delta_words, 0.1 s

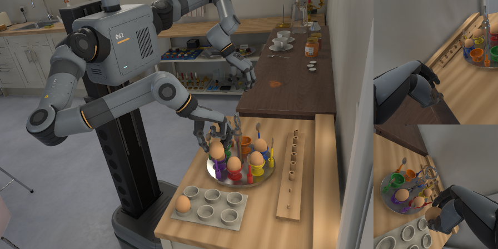R 10 485 705, 5 98 -21, 96 1 29, 34, tips 17 22 123, 26 71 124, 6 73 125, -14 43 56. L 150 493 1095, 0 100 -1, -81 0 58, 23, tips 17 -27 123, 25 -66 125, 6 -66 124, -13 -41 67. Base. Camera 655, -7 50 86, 99 14 0

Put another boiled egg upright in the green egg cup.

R right 15 up 29 away 42 tipaway 1 cw 6 close 15t501510498i500496499m500494499r500500500 L right 0 open 1t500500500i500500500m500500500r500500499 B500500500
